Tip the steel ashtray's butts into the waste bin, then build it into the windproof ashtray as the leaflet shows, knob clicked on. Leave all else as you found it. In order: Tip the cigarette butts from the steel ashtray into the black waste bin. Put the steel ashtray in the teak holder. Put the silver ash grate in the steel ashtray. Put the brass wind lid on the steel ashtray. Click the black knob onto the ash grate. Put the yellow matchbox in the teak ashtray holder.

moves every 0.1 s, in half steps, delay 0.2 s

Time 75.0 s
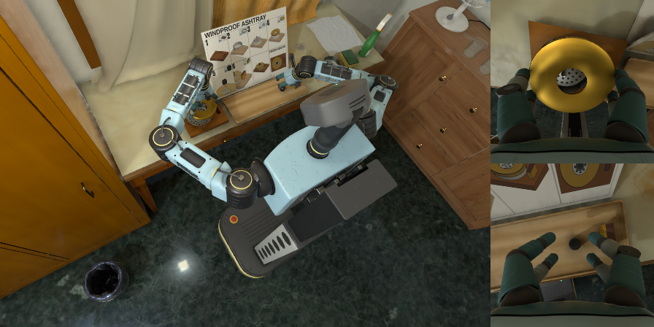C565 R585763473486591540594500534046t519469631i519531631m481531631r481469631e666710428 L488756426500600501576499564112t519566631i519433631m481433631r481566631e468705351

hold
hold
L504508498498500503500
L506518499495500507500
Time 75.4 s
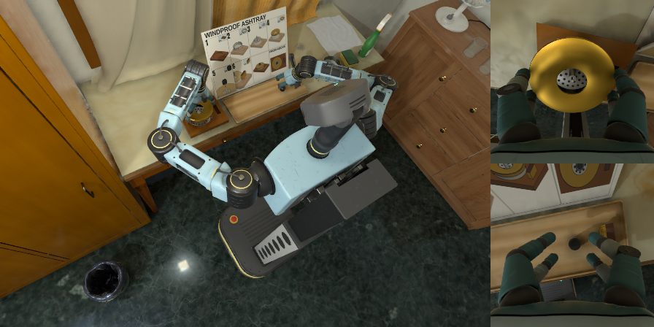C565 R585763474486591540594500534046t519469631i519531631m481531631r481469631e666710428 L487758425500600500576500565112t519566631i519433631m481433631r481566631e468705351

L507528500495500511500
L509530501495502511500
L506526502
L503522499497500505500
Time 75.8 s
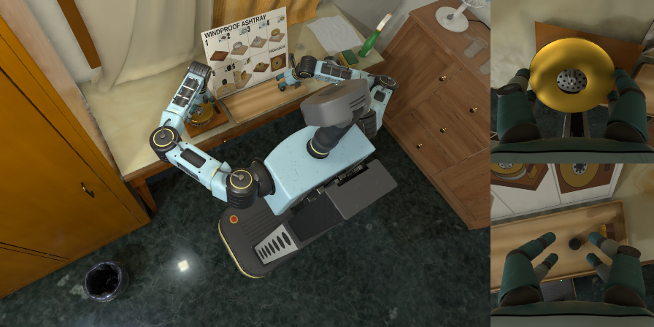C565 R585763474486591540594500534046t519469631i519531631m481531631r481469631e666710428 L488761426495600497576506565112t519566631i519433631m481433631r481566631e469706353

L499516497
L499510494
L496506492
L494502491
